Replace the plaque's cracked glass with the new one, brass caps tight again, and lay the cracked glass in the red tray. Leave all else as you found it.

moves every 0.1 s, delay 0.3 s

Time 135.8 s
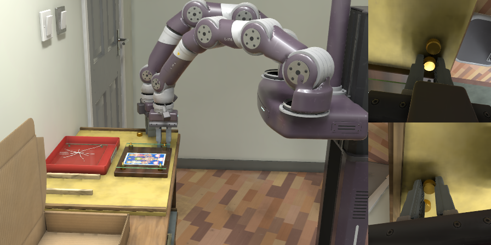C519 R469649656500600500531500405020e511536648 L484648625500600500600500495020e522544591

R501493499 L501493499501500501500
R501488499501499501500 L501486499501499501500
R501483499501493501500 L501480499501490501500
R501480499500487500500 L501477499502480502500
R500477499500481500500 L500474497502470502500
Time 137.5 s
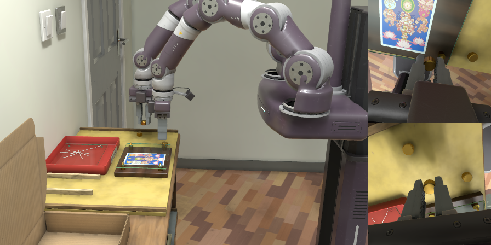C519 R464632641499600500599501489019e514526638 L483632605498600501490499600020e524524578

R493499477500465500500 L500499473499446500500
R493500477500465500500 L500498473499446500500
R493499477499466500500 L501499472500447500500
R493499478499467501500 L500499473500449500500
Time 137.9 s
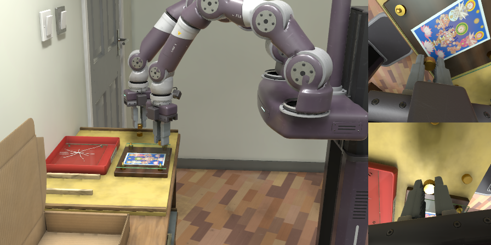C519 R461632631500600500591500541019e513528632 L483632593499600500421499561020e522521571

R494499478500468501500 L500500474499449500500
R495500480500470500500 L500500477499451500500
R495501484500472500500 L500501480499455500500
R497502489499474500500 L500502485499458500500
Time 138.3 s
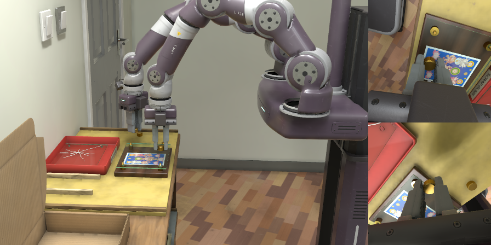C519 R458632621500600500559500581019e512531627 L483632581500600500401500487020e521519565

R498503492499477500500 L501503490500464501500
R500502496500486500500 L501502495500478501500
hold
hold
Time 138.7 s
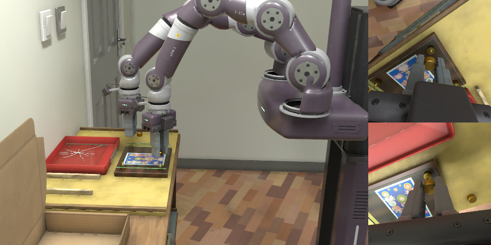C519 R455633614500600500520500598019e511534623 L482633572501600500432501426020e520519560

hold
hold
hold
L501499501
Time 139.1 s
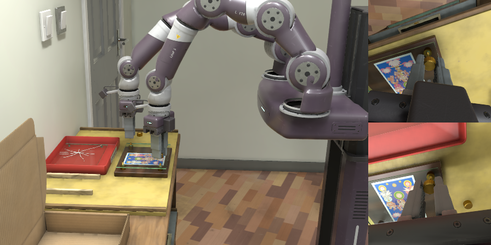C519 R455634613500600500507500600019e510535622 L482634571500600500448500415020e520519559

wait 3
R501506500 L502506501
R502512501 L503513502
R502512501 L502512501
R501508501 L501507501500500500500
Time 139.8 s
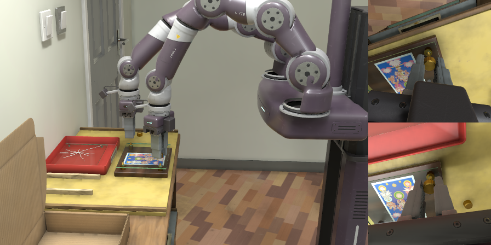C519 R455634613500600500508500600019e510535622 L482634571500600500448500415020e520519559

R501505500 L501505500
R501503500500504500500 L502504500500504500500
R501502500500523500500 L501502500500523500500
R501501500500543500500 L501501500500543500500
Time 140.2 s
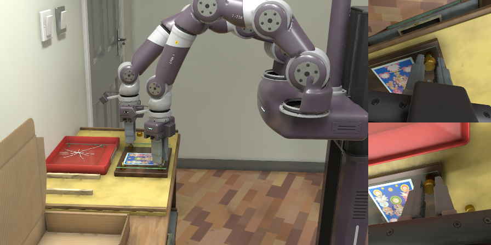C519 R455639613500600500508500600019e509538622 L483639572500600500448500415020e518523560

R501501500500553500500 L501501500501553500500
R501501500501556500500 L501501500501556500500
R501501499501557500500 L501501500501557500500
R501501499500556500500 L501501500500556499500
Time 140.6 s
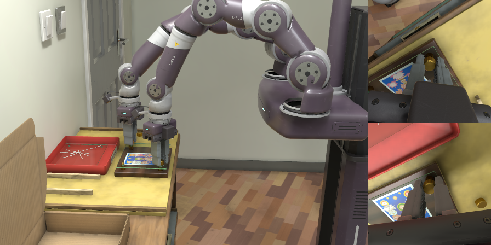C519 R455640613500600500539500592019e509539622 L483640572500600500423500436020e518524560

R501501499500556500500 L501501500500557499500
R501501499500556500500 L501501500501556499500
R500501499500556500500 L501501500501556499500
R500501499500556500500 L501501500500556499500
